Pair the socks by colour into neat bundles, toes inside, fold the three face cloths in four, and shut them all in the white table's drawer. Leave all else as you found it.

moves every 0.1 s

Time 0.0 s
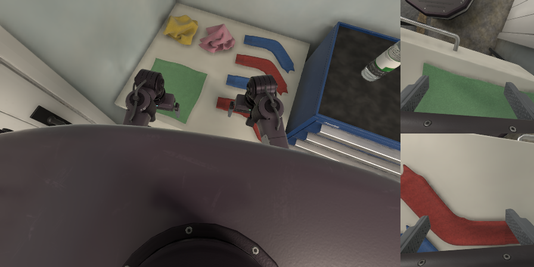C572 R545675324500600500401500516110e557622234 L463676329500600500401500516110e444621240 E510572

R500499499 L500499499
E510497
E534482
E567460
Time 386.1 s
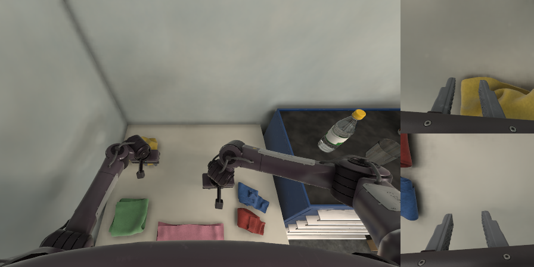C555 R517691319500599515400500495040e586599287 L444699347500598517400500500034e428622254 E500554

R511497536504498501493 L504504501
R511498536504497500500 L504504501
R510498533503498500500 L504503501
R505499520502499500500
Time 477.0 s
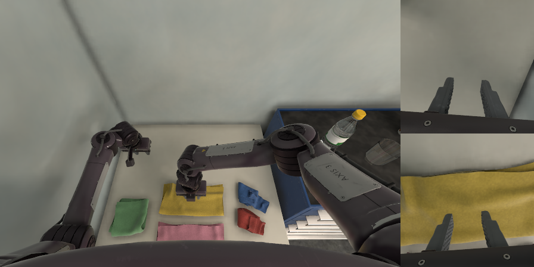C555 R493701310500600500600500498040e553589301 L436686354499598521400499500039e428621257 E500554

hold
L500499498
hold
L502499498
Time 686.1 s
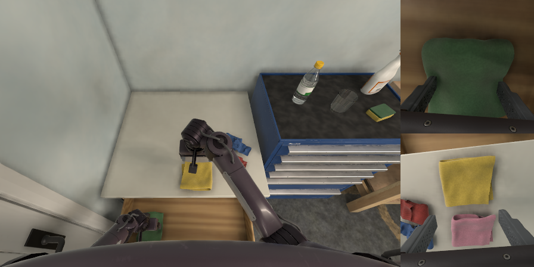C555 R497666336500599514400500500090e549623257 L440752289500600506400500500088e427624235 E500554

L501501499
hold
hold
hold
hold
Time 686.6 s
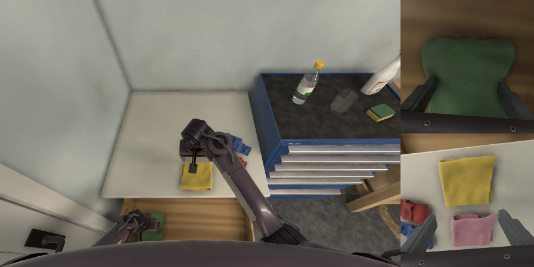C555 R497666336500599514400500500090e549623257 L440753289500600506400500500088e427624235 E500554

L500491499
L500483499499500500500
L501479499
L501476500
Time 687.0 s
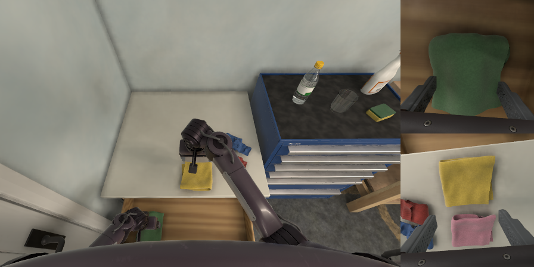C555 R497666336500599514400500500090e549623257 L440745289500600505400500500088e424623230 E500554

L500473500
L501471500
L501468500
L501465500
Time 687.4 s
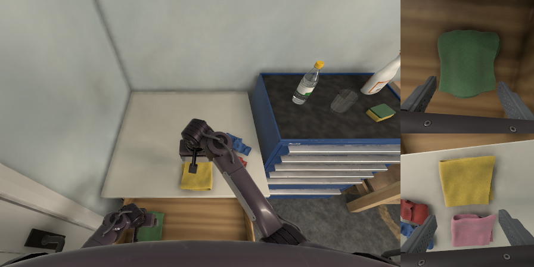C555 R497666336500599514400500500090e549623257 L440732290500600505400500500088e419621222 E500554

L500464500
L500463500
L500464501
L501466502
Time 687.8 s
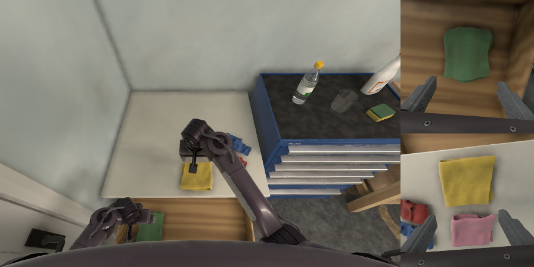C555 R497666336500599514400500500090e549623257 L440716290500600505400500500088e417618214 E500554

L501468505501500500500
L499468509502500500500
L498469514502500500500
L498470517502500500500
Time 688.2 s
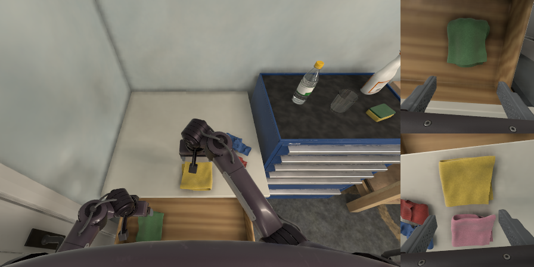C555 R497666336500599514400500500090e549623257 L439702295500600508400500500088e420618211 E500554

L498470520502500500500
L498473520502500500500
L499483512
L500494503
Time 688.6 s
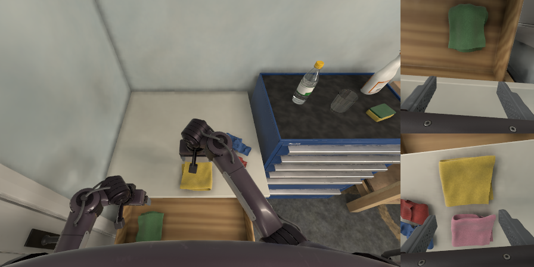C555 R497666336500599514400500500090e548623257 L438693302501599510400501500088e428621213 E500554

L500499500
hold
hold
hold
hold
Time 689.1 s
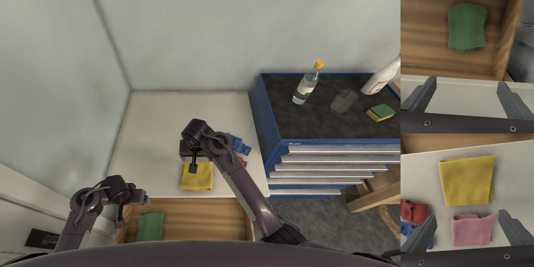C555 R497666336500599514400500500090e549623257 L438693302500599510400500500088e428621214 E500554

L502500500
hold
hold
hold
R501509499 L498491514501500500500
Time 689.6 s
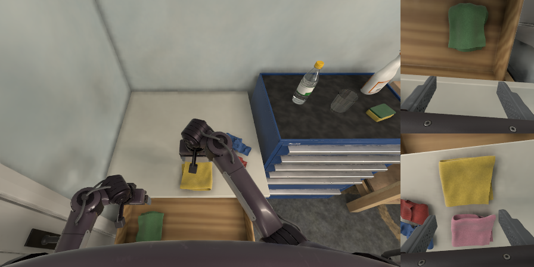C555 R497666336500599514400500500090e549623257 L438693302500599510400500500088e428621214 E500554

R501519499499500500500 L496482530503500500500
R502523500 L497478536504500500500
R502522500499500500500 L497478534503500501500
R501521499 L497477532503500501500
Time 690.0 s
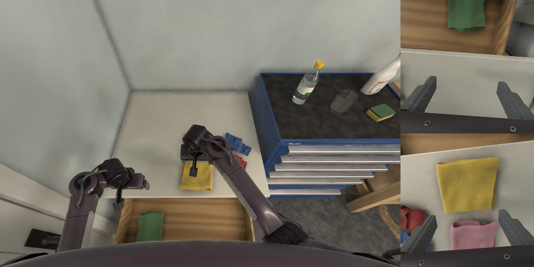C555 R498675336500599512400500500090e551623258 L436685317500599515400500500088e435625225 E500554

R500520499499500501500 L497477531504500500500
R501519499 L498476531504500500500
R501519499499500500500 L498475531503500500495
R502519500 L498474530504500500500
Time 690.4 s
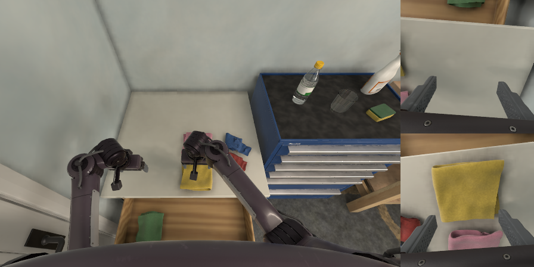C555 R498684337500599511400500500090e552623260 L435675331500598520400500501088e443627238 E500554

R501518500 L499473530505500500489
R501517500 L499472529506500500500
R501516499 L499471528506499500483
R501516499499500501500 L500471527506500501500
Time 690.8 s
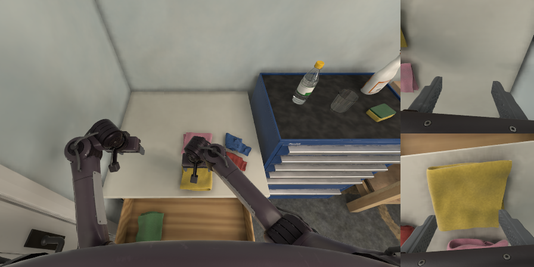C555 R498692337500599510400500500090e552622261 L434663344501596527400501500071e446625249 E500554

R501516500499500500497 L500470527506500501495e498494526
R500515500 L499469526506500500500e500493527
R500514500500500500500 L500470524506500500500e501493524
R501508499 L501481514
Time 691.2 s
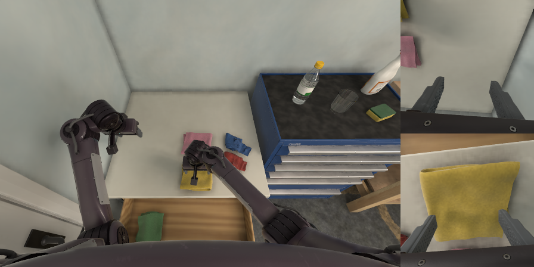C555 R498700337500600509400500500088e551621264 L433650356500593536400500500066e447623259 E500554

hold
L501498499
hold
hold
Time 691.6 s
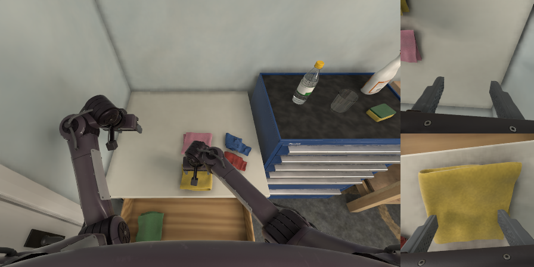C555 R498700337500600509400500500087e551621264 L433648357500593537400500500066e447622261 E500554

hold
R501505500
R501510499
R501511499
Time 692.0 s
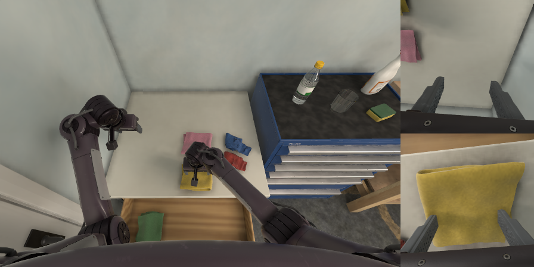C555 R498702337500600509400500500087e551621264 L433648357500593537400500500066e447622260 E500554

R501510499
R501506499 L501499498
R501502498
hold
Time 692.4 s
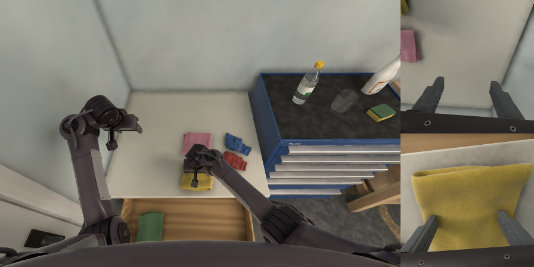C555 R498705337500600509400500500087e550620265 L433648357500593537400500500066e447622260 E500554

hold
hold
R501500499
R501501499
R501502499
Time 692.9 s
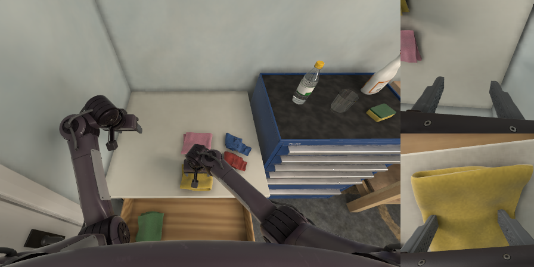C555 R498706337500600509400500500087e550620265 L433648357500593537400500500066e447622260 E500554

hold
R501501499
hold
R501502499
R501502499500500500490
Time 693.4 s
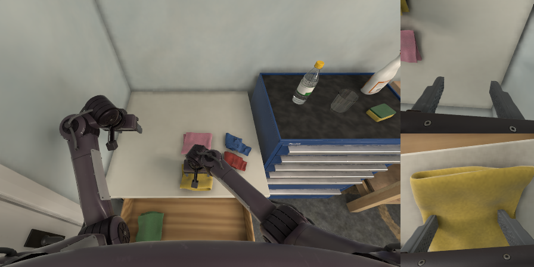C555 R498707337500600509400500500087e550620266 L433648357500593537400500500066e447622260 E500554

hold
R501501499
R501502499
hold
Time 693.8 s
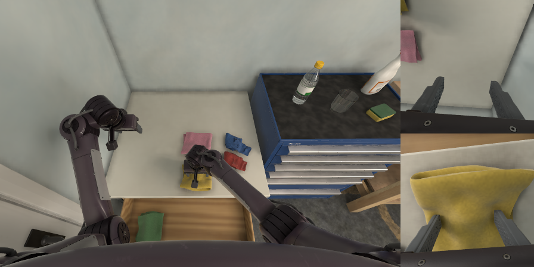C555 R498707337500600509400500500077e550620266 L433648357500593537400500500066e447622260 E500554

hold
R501502499500500501490
hold
R501502499500500500497
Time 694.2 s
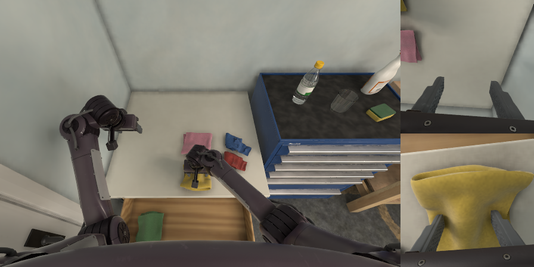C555 R498707337500600509400500500065e550620266 L433648357500593537400500500066e447622261 E500554

hold
R501502499500500500490
hold
R501502499500500500497
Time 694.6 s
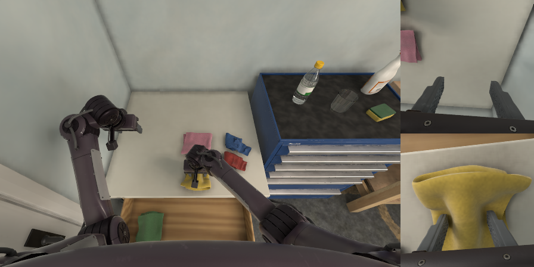C555 R498707338500600509400500500053e550620266 L433648357500593537400500500066e447622261 E500554

hold
R501502498500500500490
hold
hold
hold
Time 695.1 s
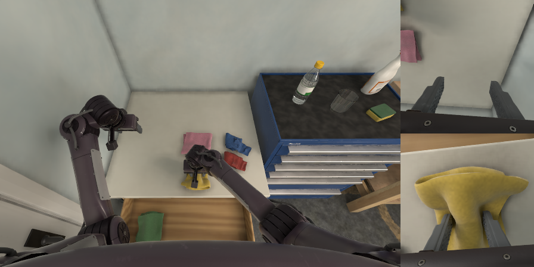C555 R498707338500600509400500500044e550620266 L433648357500593537400500500066e447622260 E500554

R502502499500500500490
hold
R502503499500501500496
hold
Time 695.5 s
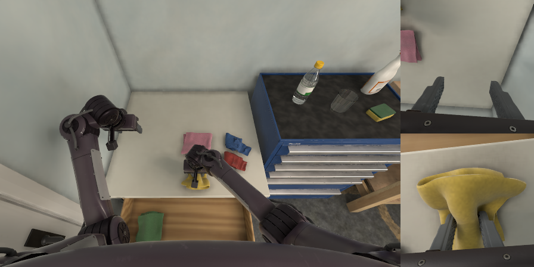C555 R498707338500600509400500500033e550620267 L433648357500593537400500500066e447622261 E500554

R501502498500500500490
R501502498500500500490
R502503498499500500493
hold
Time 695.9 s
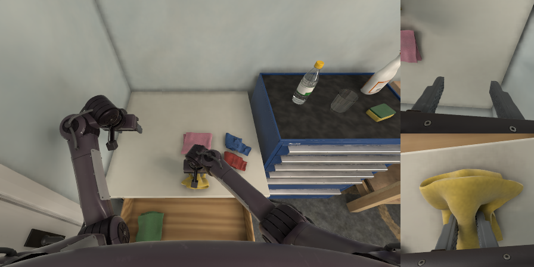C555 R498707338500600509400500500024e549620267 L433648357500593537400500500066e447622261 E500554

R501503498500500500490
R501503498500500500490
R502503498500500500490
R502503498500500500490
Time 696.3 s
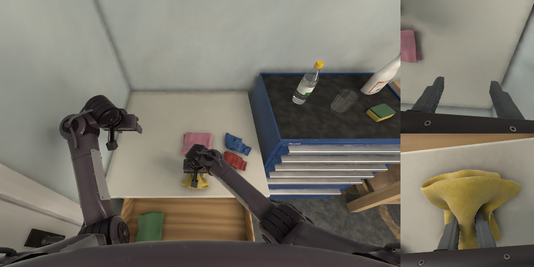C555 R497707338500600509400500500020e549620267 L433648358500593537400500500066e447622261 E500554

R503503498500500500490
R503503498500500500490
R502503498499501500490
hold
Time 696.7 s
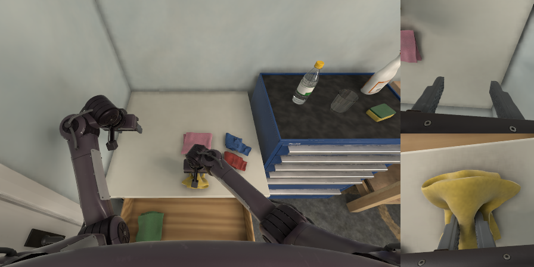C555 R498706338500600509400500500020e550620266 L433648358500593537400500500066e447622261 E500554

hold
hold
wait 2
R503496496
R504489494
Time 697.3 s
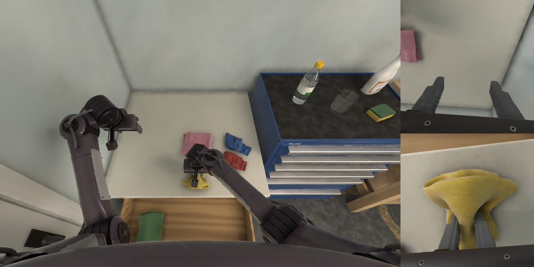C555 R498705337500600509400500500019e550620265 L433648357500593537400500500066e447622260 E500554

R503485494
R502482495
R502482495500500499500
R502484496
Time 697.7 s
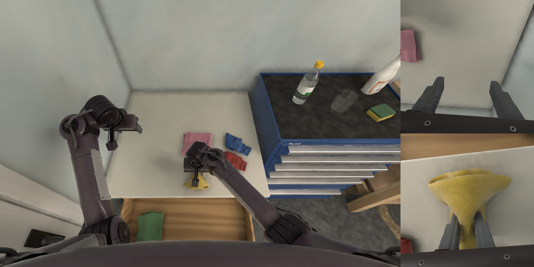C555 R498698335500600509400500500019e552622261 L433648357500593537400500500066e447622260 E500554

R501490497
R501496498
hold
hold
hold
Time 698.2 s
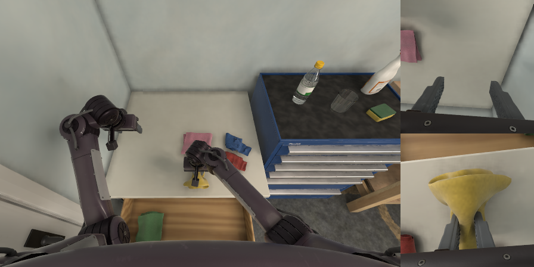C555 R499696335500600508400500500019e552622260 L433648357500593537400500500066e447622260 E500554

R506499479
R511500458
R514501451
R513500454
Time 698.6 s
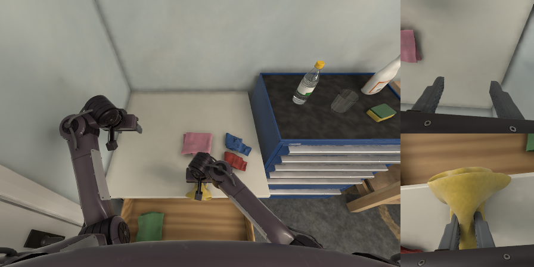C555 R502696321500600509400500500019e560625248 L433648357500593537400500500066e448622260 E500554

R512501459
R510502464
R509502469
R508502471
